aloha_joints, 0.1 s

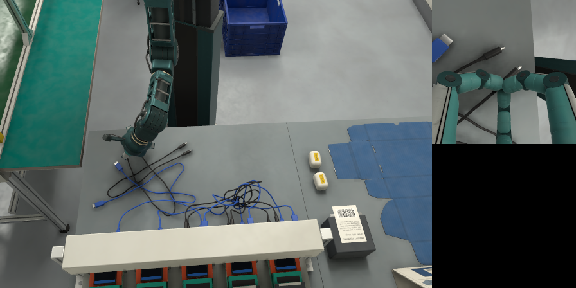R joints -19 -5 101 -33 -84 -159, 326 -19 38, -33 -38 -86, -94 25 25, 2, tips 0 -10 137, 6 3 133, -10 6 137. Torso joints 752. Base. Camera 838 427 1086, -50 -15 -85, -35 94 4
[-0.327, -0.084, 1.756, -0.577, -1.471, -2.777, 0.01, 0.000, -0.010, 0.137, 0.006, 0.003, 0.133, -0.010, 0.006, 0.137, 0.752, 0.000, 0.000, 0.000]

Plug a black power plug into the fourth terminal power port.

[-0.286, -0.099, 1.842, -0.547, -1.487, -2.716, 0.00, 0.000, -0.004, 0.132, 0.002, 0.001, 0.131, -0.002, 0.001, 0.130, 0.752, 0.000, 0.000, 0.000]
